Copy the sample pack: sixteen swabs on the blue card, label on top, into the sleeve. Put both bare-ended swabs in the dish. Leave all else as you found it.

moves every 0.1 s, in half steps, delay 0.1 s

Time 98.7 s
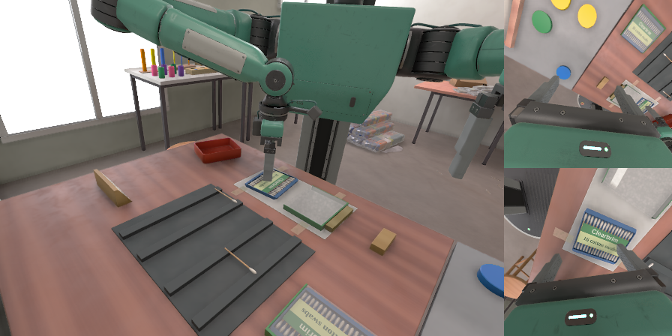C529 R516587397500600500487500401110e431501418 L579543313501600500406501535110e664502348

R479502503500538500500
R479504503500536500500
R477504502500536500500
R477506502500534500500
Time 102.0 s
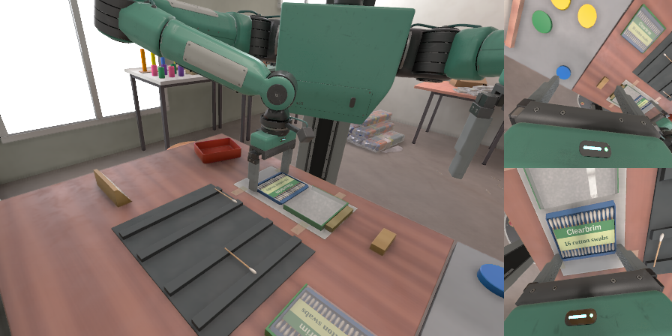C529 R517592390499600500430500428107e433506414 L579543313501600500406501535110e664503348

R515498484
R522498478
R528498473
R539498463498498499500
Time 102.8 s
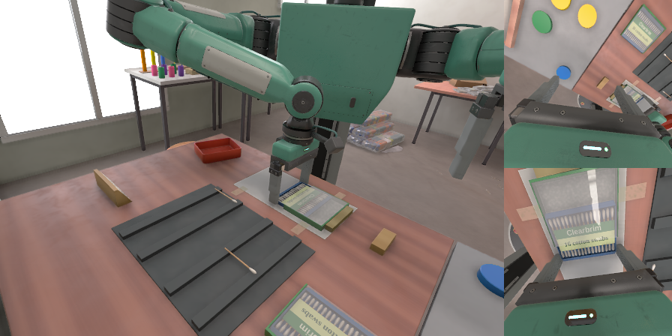C529 R529593378499600500431500428107e444508403 L579543313501600500406501535110e664503348

R501498498500500500510
hold
R497500505
R485500519498502499500
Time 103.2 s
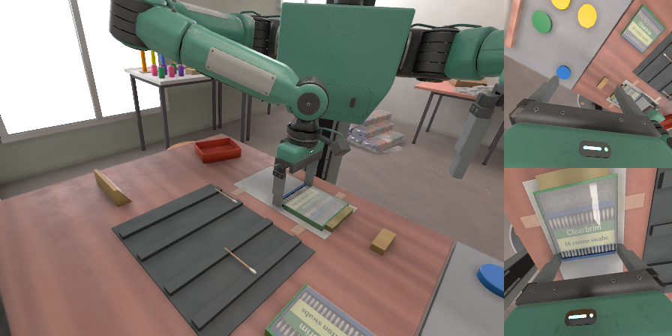C529 R530593377499600501431500428110e446508402 L579543313501600500406501535110e664503348

R474500528e474494521
R480500520
R492498509
hold
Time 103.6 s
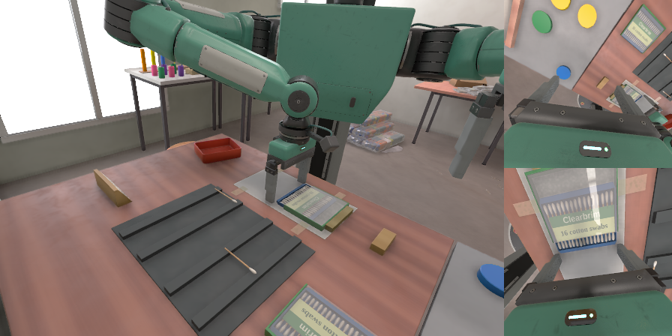C529 R526593380500600500430500428110e442507406 L579543313501600500406501535110e664502348

hold
R499500502500500500472
hold
hold
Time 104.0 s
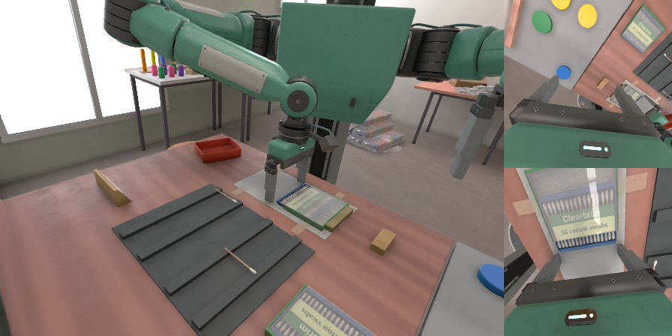C529 R526593381500600500430500428101e442507406 L579543313501600500406501535110e664502348

hold
R503498499
R512498489
R522498481
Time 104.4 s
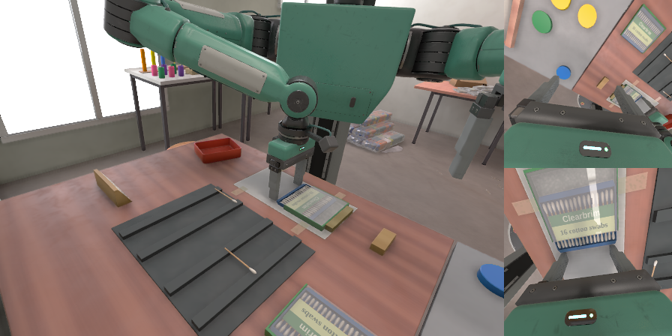C529 R526593380500600500430500428082e442507405 L579543313501600500406501535110e664502348

R523498479
R517498485
R509498494
hold
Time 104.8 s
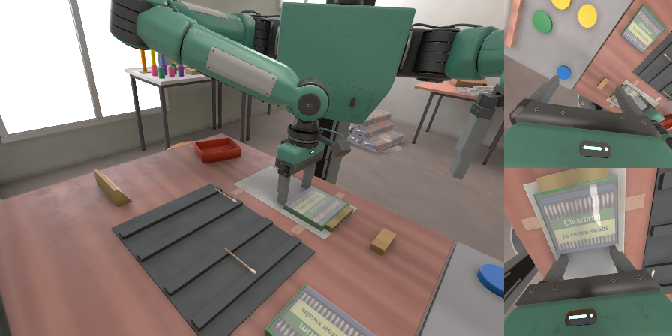C529 R531593376500600500430500428082e446508402 L579543313501600500406501535110e664502348

hold
hold
R497496505
R493490507
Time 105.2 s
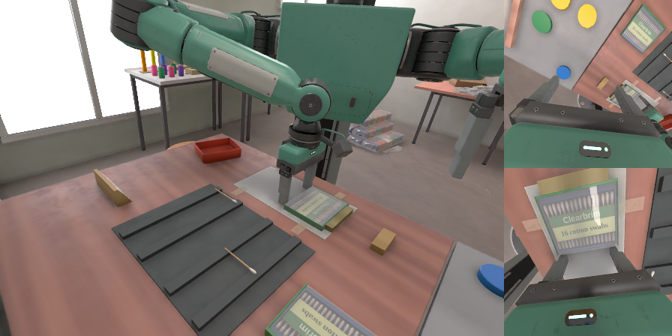C529 R531593376500600500430500428082e447508402 L579543313501600500406501535110e664502348

R491478503
R491466492500500500460
R480464461500500500460
R467468430500500500460
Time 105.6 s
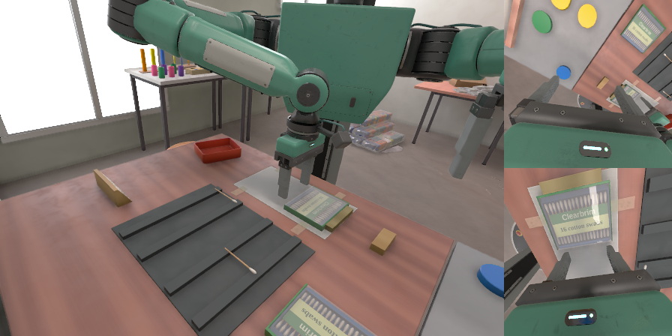C529 R529588374500600500430500428060e445505403 L579543313501600500406501535110e664502348

R459480413500500500463e499498502
R456490406e501502498
R456494406e507508493
R457498409e513514487
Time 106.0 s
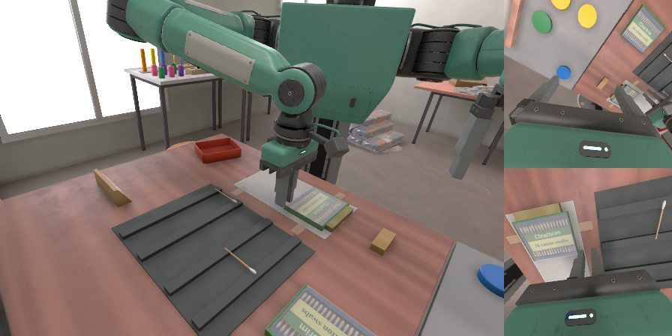C529 R520584354500600501430500428013e444504404 L579543313501600500406501535110e664502348

R457502409e518518483
R458506408e522522481
R458510410e526526479
R462514420e529526478
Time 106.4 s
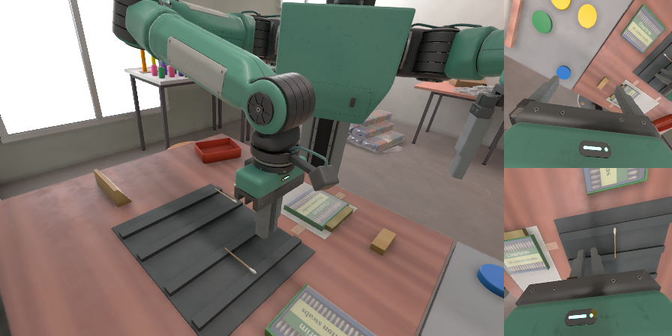C529 R510585333500600501430500428013e448508401 L579543313501600500406501535110e664502348

R472518441e528522480
R484518463
R493518486
R498516499
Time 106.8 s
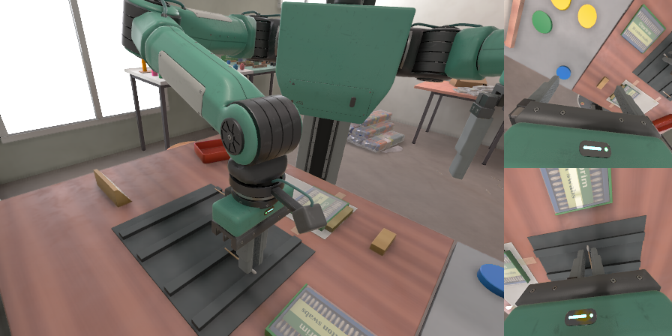C529 R505590322500600501430500428013e453512397 L579543313501600500406501535110e664502348

R499508502
hold
hold
hold
R501498503500500500497
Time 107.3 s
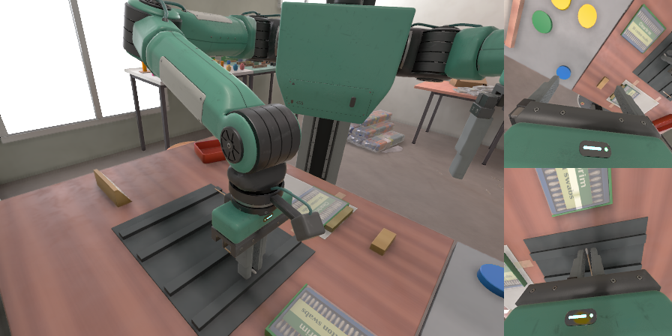C529 R505591321499600500430500428013e454513396 L579543313501600500406501535110e664502348

hold
R499498502500500500497
hold
hold
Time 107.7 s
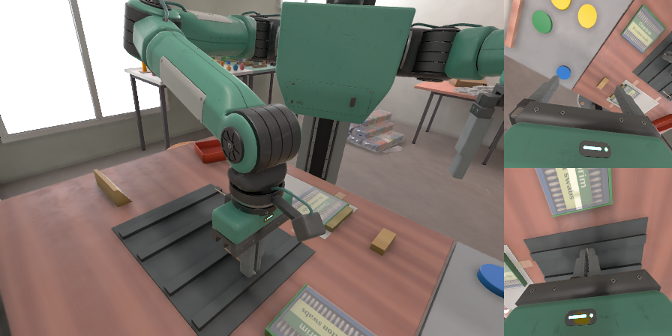C529 R505591321499600501430500428004e454513396 L579543313501600500406501535110e664502348

hold
R499490504
R498472506500498500500
R495456523501492498500
R488448552501482498500
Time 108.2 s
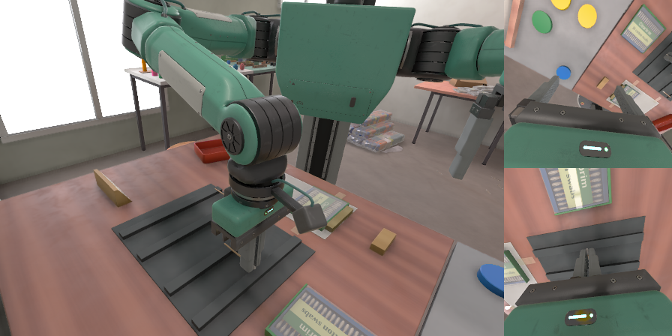C529 R505588322499600501431500427004e453512397 L579543313501600500406501535110e664502348

R481452576504478498500
R477466593504480498500
R477480600504482498500
R476488602504484498500
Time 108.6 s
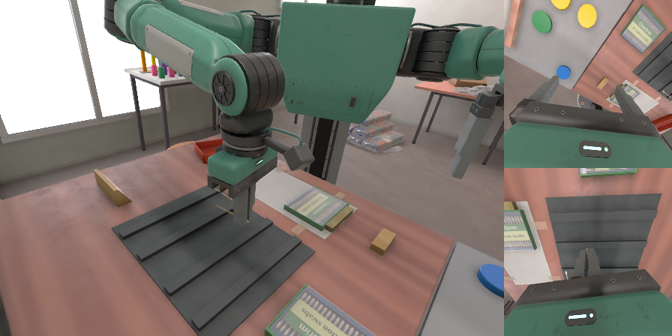C529 R501579339501600502443502418004e442506406 L579543313501600500406501535110e664502348

R475492603504486498500e444490559
R476494602504486498500e449490560
R478496603503486499500
R477500604504488501500
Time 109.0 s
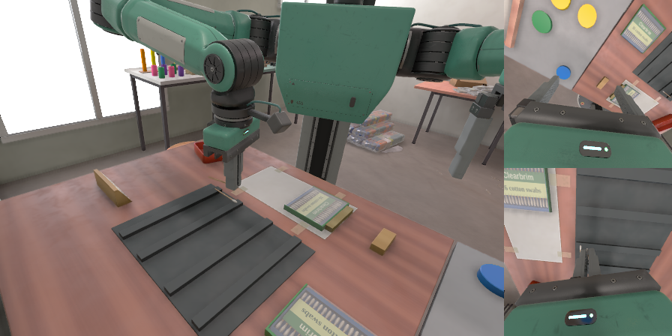C529 R495577361502600504453505412004e429503419 L579543313501600500406501535110e664502348

R476502602506490499500
R476502602504490498500
R478504603503490499500e460504572
R478504603503490499500e463502574
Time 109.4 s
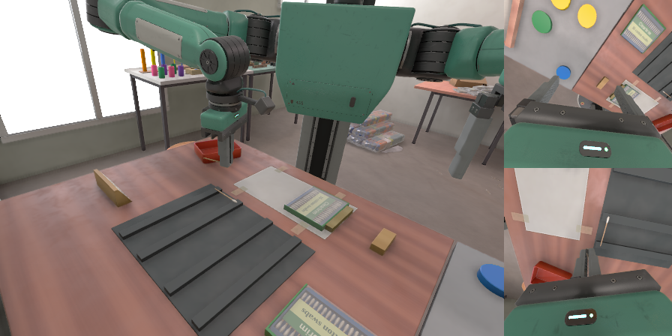C529 R490578383502600506460507408004e419504435 L579543313501600500406501535110e664502348

R478506603503490499500e465508578
R476508602503490499500e468514582
R477512597503492499500e472518582
R479514594503494499500e477518583
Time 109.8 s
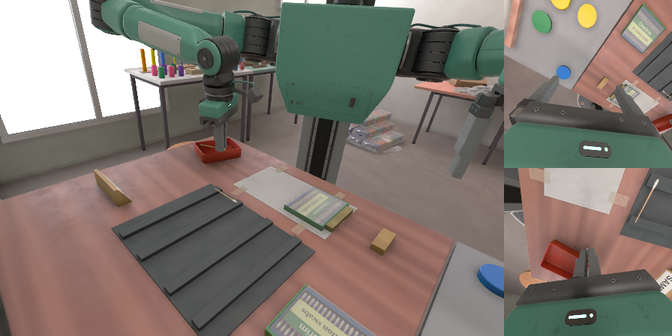C529 R485579406502600508467508406004e411506453 L579543313501600500406501535110e664503348

R483516577503494499500
R489516553
R495514530502498501500
hold
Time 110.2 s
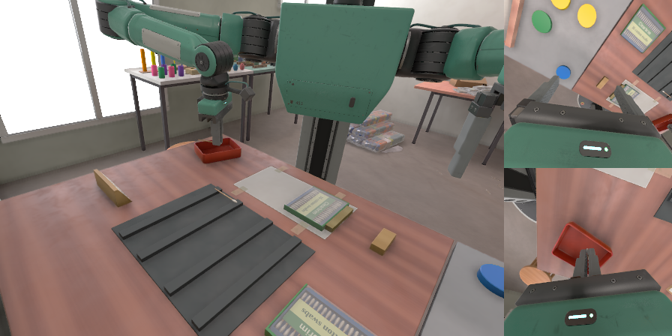C529 R482583420503600509471509405004e407510468 L579543313501600500406501535110e664503348

hold
hold
hold
R502522501498500499500
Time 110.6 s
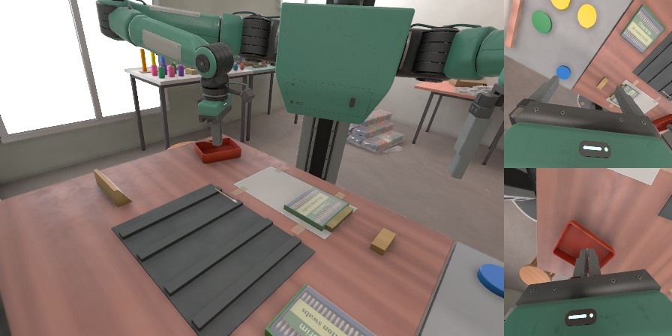C529 R482583421502600509471509405004e407510469 L579543313501600500406501535110e663503348

R503542502
R502538501
R502524501
R502512501
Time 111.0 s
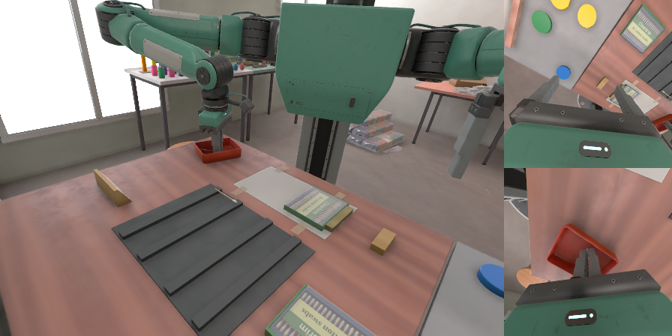C529 R482591421503600509471509405004e407514468 L579543313501600500406501535110e664503348

R501502503500500500505
hold
hold
hold
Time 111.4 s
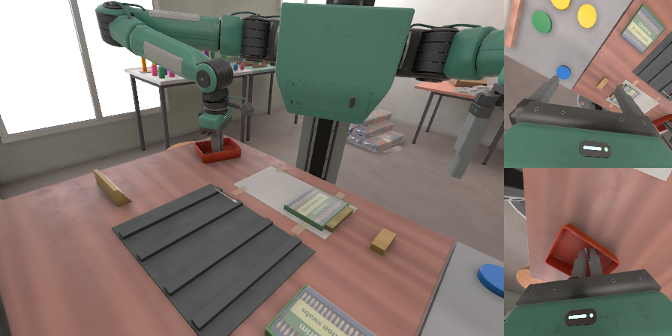C529 R482592421503600509471509405009e407514468 L579543313501600500406501535110e664503348

R502496501
R502480501
R502462501e499478504
R501456498500504500500
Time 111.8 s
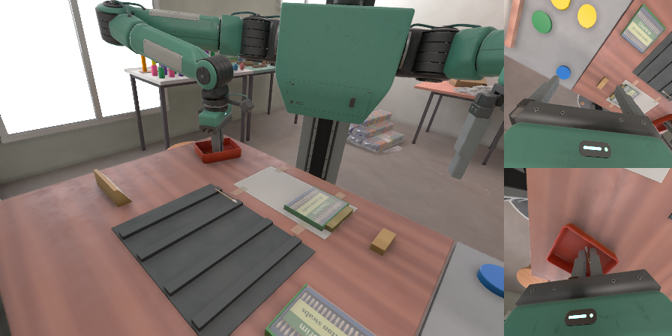C529 R482589421503600509471509405009e407514468 L579543313501600500406501535110e664503348

R504458491499510502504
R511460462496520502500
R518464433496528502500
R522476412496530502500
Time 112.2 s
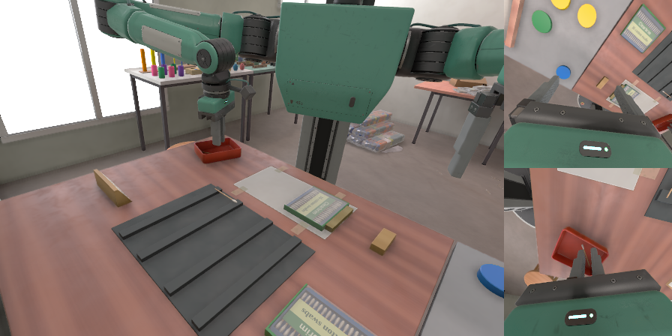C529 R484580415502600506461507408013e407509466 L579543313501600500406501535110e664502348

R526488402495528504500e528476406
R527496401496526502500
R526502399494522501500
R526510399494520501500
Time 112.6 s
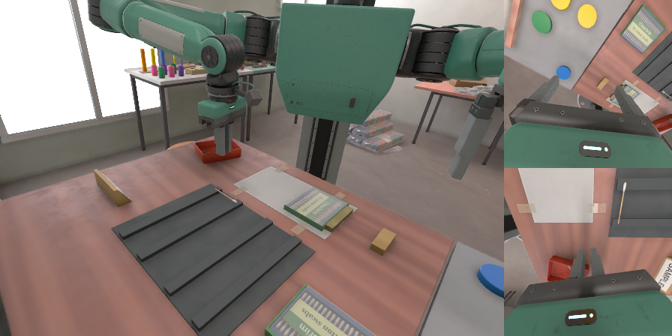C529 R489578393501600504442504419013e413504447 L579543313501600500406501535110e663503348

R524516401496518502500
R523528407496514502500e540510425
R520536419496512502500e537514436
R512538448497508501500e526522457
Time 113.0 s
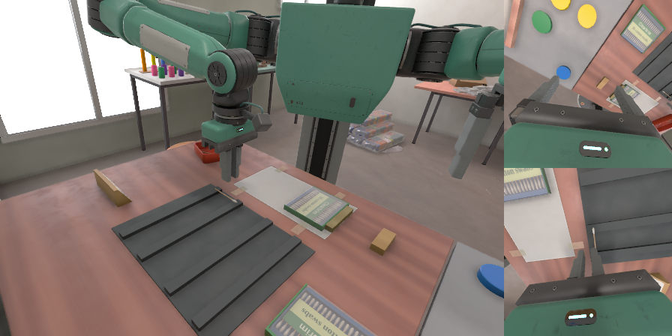C529 R494583371500600501432501427013e422505429 L579543313501600500406501535110e664502348

R507536476e513524477
R503528492e505518489
R500520500e504508493
Re502508497
